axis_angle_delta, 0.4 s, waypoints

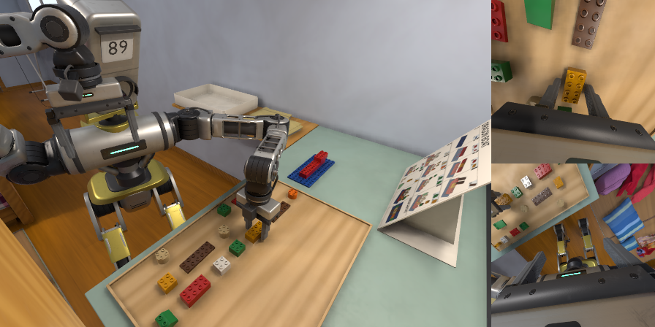R 271 -45 319, 0 0 -100, 0 -100 0, 110. L 430 240 28, 0 0 -100, 97 26 0, 46. Base. Camera 793 -50 563, -69 47 -56, 56 83 1

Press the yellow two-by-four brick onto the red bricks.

left position: 0.0 0.0 -0.1; gripper: 0.0
base: 0.0 0.0 0.0
